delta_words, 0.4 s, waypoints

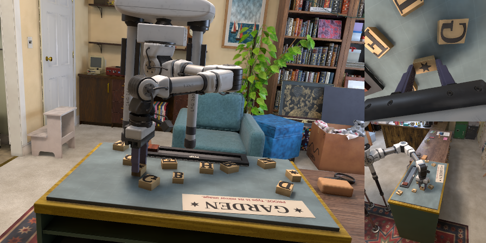R -99 344 805, 0 100 -1, -25 -1 -97, 46. Base. Camera 1137, 2 25 97, 100 -8 0

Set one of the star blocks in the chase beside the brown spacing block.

R up 40 away 10 close 4 B500500500
